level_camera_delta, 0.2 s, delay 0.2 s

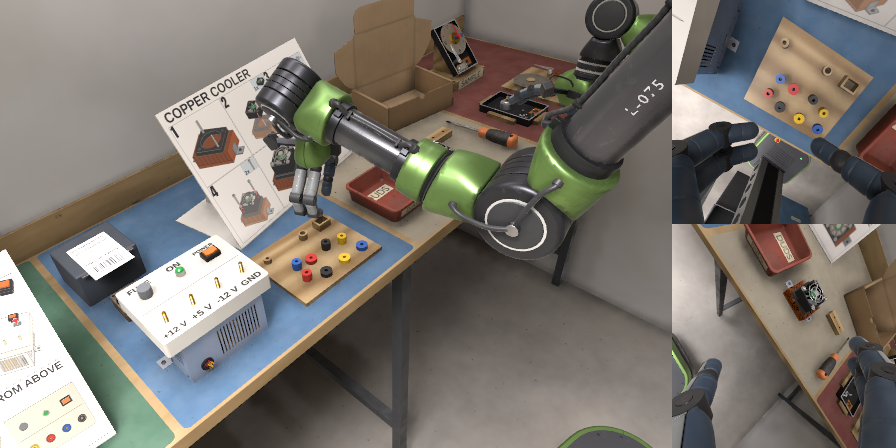R 342 531 913, -44 81 39, -21 -51 83, 126, tips 0 -75 146, 12 74 147, -12 74 147. L -65 548 736, -3 100 -7, 34 7 94, 48, tips 0 34 133, 12 -31 132, -12 -32 133. Base. Camera 703, -4 63 78, 100 7 0

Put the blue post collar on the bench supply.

R500500500i500500500m500500500 L565580546506471499481t500490497i500510498m500509497 B500500500
